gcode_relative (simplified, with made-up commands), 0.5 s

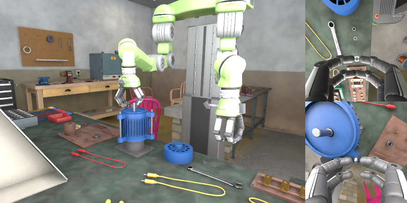R 474 -77 166, -7 -4 -100, 43 -90 0, 15, tips 18 -15 131, 18 16 131, -18 15 131, -18 -16 131. L 434 363 103, 0 8 -100, -100 8 0, 8, tips 18 13 131, 18 -11 131, -18 -6 129, -18 6 130. Base. Camera 1076 573 356, -75 -64 -18, -65 76 1

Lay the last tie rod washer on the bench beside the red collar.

T1 G91 G1 X0.0 Y0.0 Z0.0 A0.0 B0.0 C0.0 S16.3
T1 M100 (thumb) 1.0 -0.6 -0.4
T2 G91 G1 X-2.3 Y4.9 Z-86.4 A0.0 B-0.1 C3.9 S0.0
